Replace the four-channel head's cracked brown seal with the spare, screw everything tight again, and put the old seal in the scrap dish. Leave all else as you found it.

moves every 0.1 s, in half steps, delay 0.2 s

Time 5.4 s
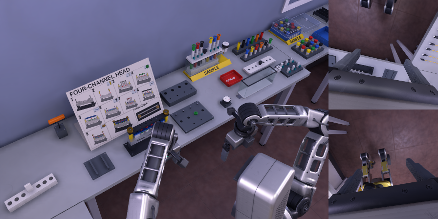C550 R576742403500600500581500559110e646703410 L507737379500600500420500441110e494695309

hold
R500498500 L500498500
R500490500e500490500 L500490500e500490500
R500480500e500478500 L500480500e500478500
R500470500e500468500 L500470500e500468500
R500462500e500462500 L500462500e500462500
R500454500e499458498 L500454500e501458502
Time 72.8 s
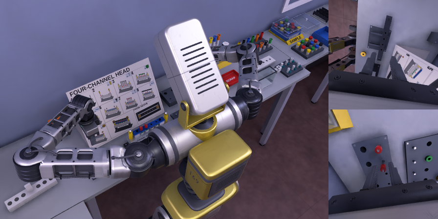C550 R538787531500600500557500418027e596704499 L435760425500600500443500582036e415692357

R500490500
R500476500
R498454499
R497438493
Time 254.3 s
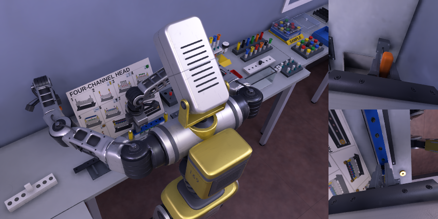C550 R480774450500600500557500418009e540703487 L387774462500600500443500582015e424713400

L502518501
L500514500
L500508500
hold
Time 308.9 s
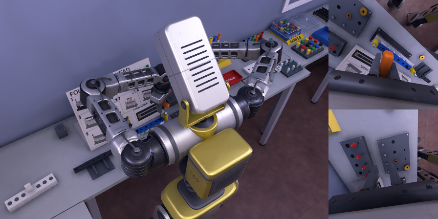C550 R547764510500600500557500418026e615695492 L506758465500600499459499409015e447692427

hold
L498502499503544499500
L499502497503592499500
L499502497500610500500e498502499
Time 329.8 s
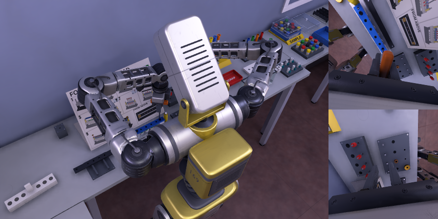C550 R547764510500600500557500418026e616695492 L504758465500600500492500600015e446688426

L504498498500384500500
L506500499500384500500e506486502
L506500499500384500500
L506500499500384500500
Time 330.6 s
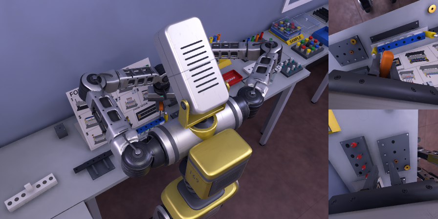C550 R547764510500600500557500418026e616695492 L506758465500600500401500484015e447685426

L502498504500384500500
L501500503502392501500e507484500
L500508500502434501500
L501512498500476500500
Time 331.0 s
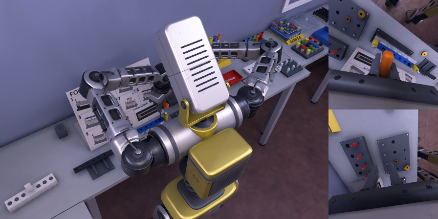C550 R547764510500600500557500418026e616695492 L506757465500600499451499413015e449682427

L500508500
hold
hold
L500502500500548500500
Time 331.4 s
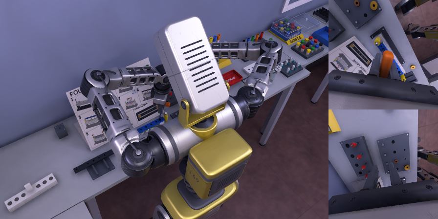C550 R547764510500600500557500418026e616695492 L506759465500600500479500402015e450682427

L499502497501594498500
L498502496501610498500e492510497
L497502498500612500500
L497502498500612500500
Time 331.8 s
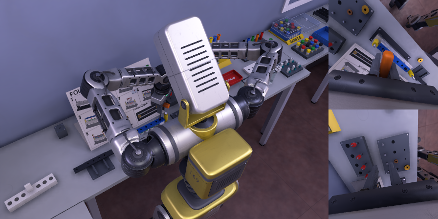C550 R547764510500600500557500418026e616695492 L506759465500600500447500415015e449683427

L496502499500612500500e494510498
L496502499500612500500
L496502499500612500500
L496502502500612500500e497506498
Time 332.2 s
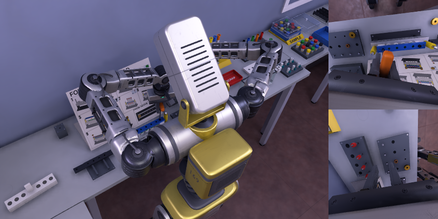C550 R547764510500600500557500418026e616695492 L505759465500600500400500495015e447686426

L496502502500612500500
L496502502502612501500
L496502502502612501500
L498502503500612500500e500502500
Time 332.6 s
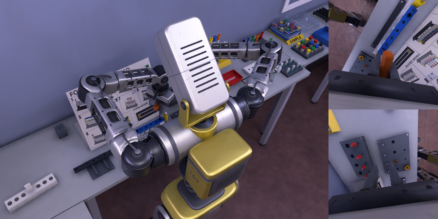C550 R547764510500600500557500418026e616695492 L505759465500600500430500571015e446688426

L497502505500612500500
L499502504502612501500
L499502504502612501500
L499502504500614500500e501506503
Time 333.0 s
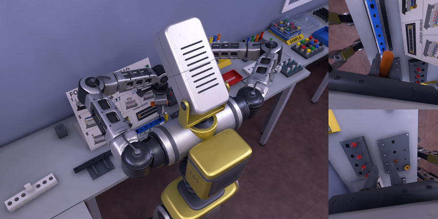C550 R547764510500600500557500418026e616696492 L504759465500600500507500600015e446690426

L501502506500614500500
L502502504502614501500
L502502504502614501500e503504502
L502502504500614500500
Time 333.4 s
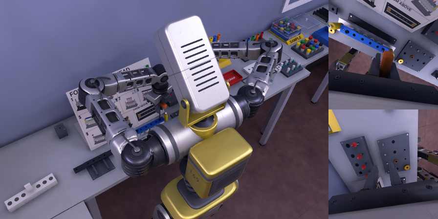C550 R547764510500600500557500418026e615694492 L505759466500600500579500561015e446691426

L503502502500614500500
L503502502500614500500e503500502
L502502501500608500500
L502502501500570500500
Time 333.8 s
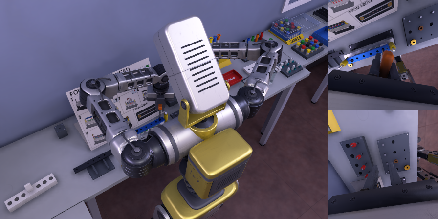C550 R547764510500600500557500418026e616695492 L505759467500600500600500492015e446692427

hold
hold
hold
hold
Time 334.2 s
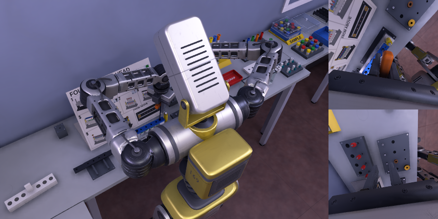C550 R547764510500600500557500418026e616695492 L506759466500600500584500445015e447692427

R491502503500498500500 L499500502502492501500
R479506505500494500500 L499498502502482501500
R462512510500490500500 L499492502500486500500
R447516515500486500500 L499482502
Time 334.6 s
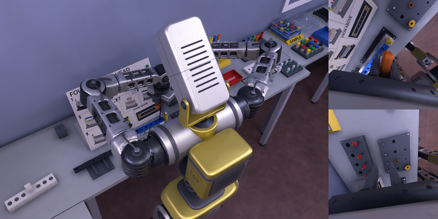C550 R546764510500600500558500418026e615695492 L506759466500600500586500448015e447692427

R430520518500482500500 L499476502
R418526522500480500500 L498472499500498500500
R418530522502480501500 L495460497500494500500
R427534519502480501500 L487452494500488500500
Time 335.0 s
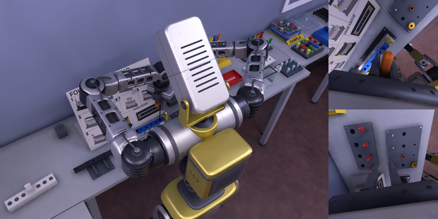C550 R533768514501600500567499426026e603696497 L505755467500600500588500452015e446691427

R449542514501486503500 L471462483500472500500e473472475
R470552509499492502500 L449480473500452500500e457476459
R488554504 L430492465500436500500
R497550501e487518498 L419498460500428500500
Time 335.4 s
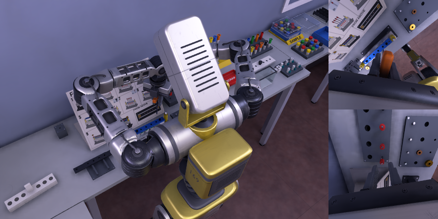C550 R519779518500600499576500435026e585702500 L499747463500600501596500473015e440684421

R500538500 L415500457500424500500
R500526500 L414500456500422500500
R500512500 L414500456500422500500
L415500457501422503500
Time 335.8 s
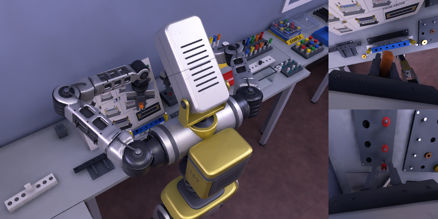C550 R518787518500600499576500435026e583705500 L482747456500600501597500523015e430683410

L415500457501422503500e465496419
L414500456500422500500e472496416
L415500455500422500500
L415498455499422502500
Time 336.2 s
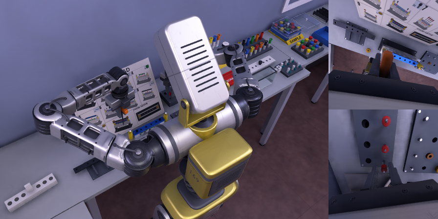C550 R518788518500600500576500435026e583706500 L463746446499600502567500574015e420684392

L414498456499422502500
L413500458499422502500
L413502461501422503500
L413502465499424502500e499508444
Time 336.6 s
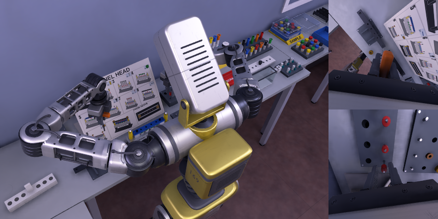C550 R518788518500600500576500435026e583706500 L444746437498600500514500599015e415685373

L408502479499432502500e502500465
L405506498499442502500
L408510525499458502500
L414512546499472502500
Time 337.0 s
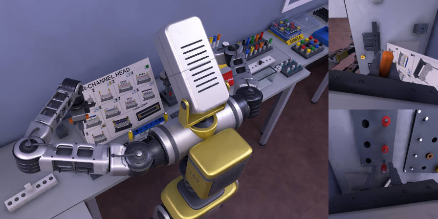C550 R518788518500600500576500435026e583706500 L421747432497600499455500589015e415687361

L421514563501486503500
L426516573502496501500
L430516578e510506589
L433518578e517508596
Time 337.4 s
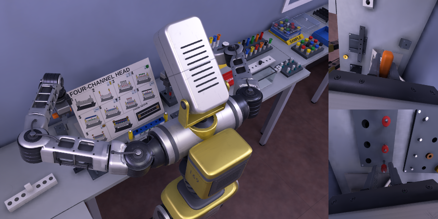C550 R518788518500600500576500435026e583706500 L405750442497600497443501582015e414688370

L441526569e522516597
L451538559
L468552541
L484560523
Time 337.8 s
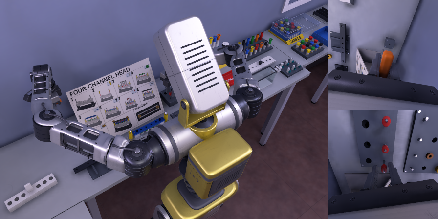C550 R518788518500600500576500435026e583706500 L391755457498600497442501582015e418691390

L495562511
L499560504
L502546501
L502528501
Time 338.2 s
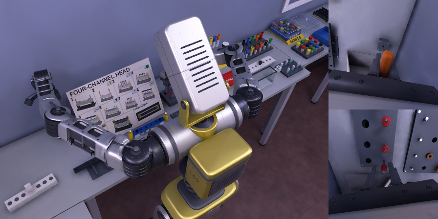C550 R518788518500600500576500435026e583706500 L387769462497600498443500582015e423701401

L502512501
hold
hold
L500500500
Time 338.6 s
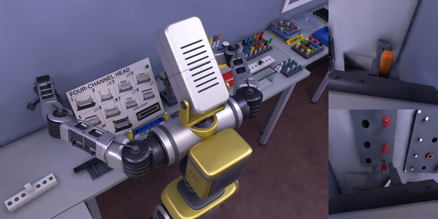C550 R518788518500600500576500435026e583706500 L388773462497600498443500582015e423703401

R500500500500500500474 L500502500
L500508500
L498514499
L497516501
L499514502
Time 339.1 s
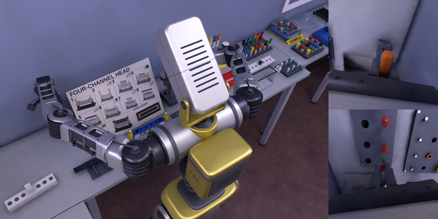C550 R518788518500600499576500435012e583706500 L387775462497600498443500582015e423703401

L500510500
hold
R500490500 L500500500
R500476500
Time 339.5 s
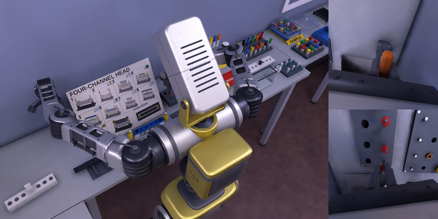C550 R518788518500600499576499435012e583706500 L387777462497600498443500582015e424705402

R500454500
R498436499
R492428487
R486432471501502498500
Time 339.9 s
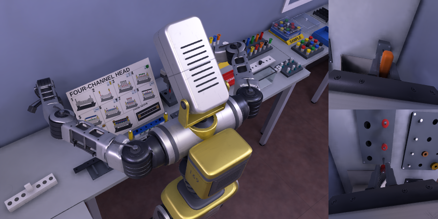C550 R518780518500600500576500435012e584704500 L387777462497600498443500582015e424705402

R474450446501506498500
R464466425500510500500e476478500 Le500500500
R458476412500510500500e467480499
R456478408500510500500
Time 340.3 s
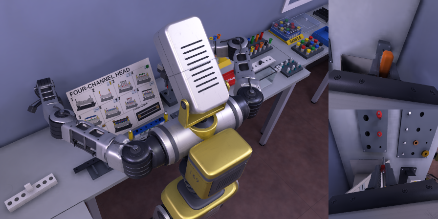C550 R514767509500600500574500433012e584697500 L387777462497600498443500582015e424705402

R456480408498510499500
R454480407497510501500
R454480407499510502500
R454480407500510500500
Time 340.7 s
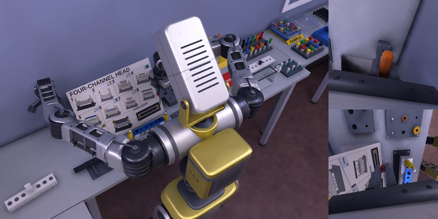C550 R502762487500600500568500427012e572694500 L387777462497600498443500582015e424705402

R456480408500512500500
R456480408500512500500
R457480413500510500500e430486472
R460482420500508500500e438482470
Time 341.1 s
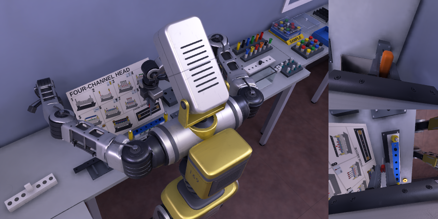C550 R492757466500600501561500421012e557692496 L387777462497600498443500582015e424705402

R470492437499506502500
R480502458499504502500
R488512478
R496520492498502499500
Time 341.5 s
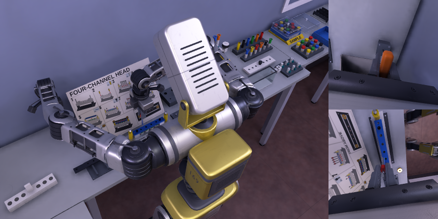C550 R485755452500600500557501418012e545690490 L387777462497600498443500582015e424705402

R500514500
hold
R500502500
hold
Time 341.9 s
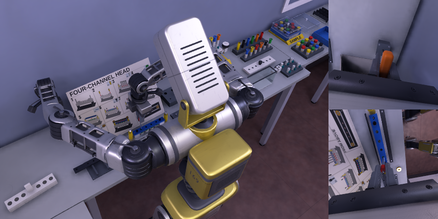C550 R484758451500600500557500418012e544691490 L387777462497600498443500582015e424705402

R500500500
hold
R502502501 L500504500
R501508503 L500514500e504500508
R499514502 L500528500
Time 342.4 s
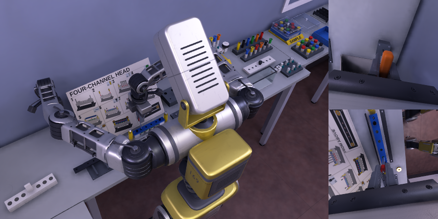C550 R484758451500600500557500418012e544691490 L387778462497600498443500582015e424706402

R500514500 L502540501
R500510500 L500544500
R500504500 L500532500
L500518500
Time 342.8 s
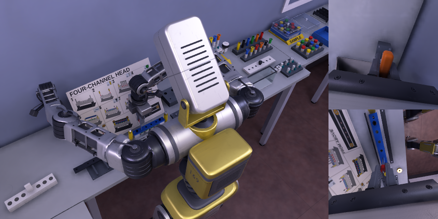C550 R484761452500600500557500418012e544692490 L387785462497600498443500582015e426709405

L500506500
R500500500
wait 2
R500512500 L500500500500500500517
R500526500
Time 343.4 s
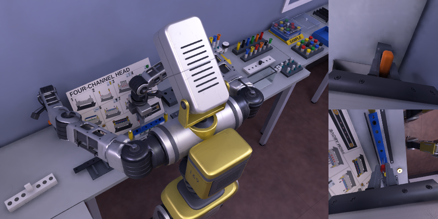C550 R484761451500600500557500418012e544693490 L387788462497600498443500582015e427711405

R500538500
R500550500
R502556501
R502556501 L500500500
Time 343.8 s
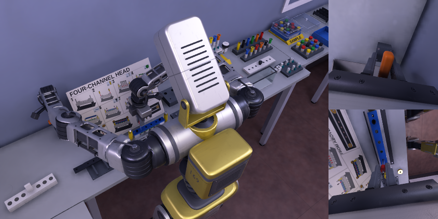C550 R484765451500600500557500418012e543695490 L387788462497600498443500582032e427711405

R500546500 L500490500
R500534500 L499476502
R499522502 L499454502501500498500
L500432500
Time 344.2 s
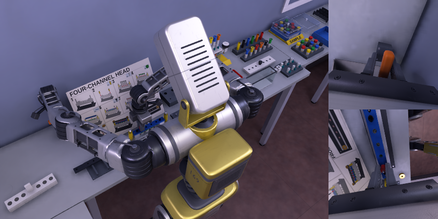C550 R484774451500600500557500418012e543700489 L388787462497600498443500582032e426710405

L501416498501500498500
L506408494502500497500e478444468
L519420479501500496500
L536442461
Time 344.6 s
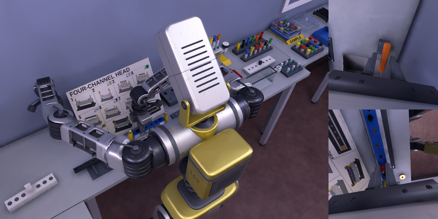C550 R484775451500600500557500418012e542700489 L388773461498600499443499582032e423703400

L550470444
L563488432501500498500
L569498426e484488402
L570502424e492490412
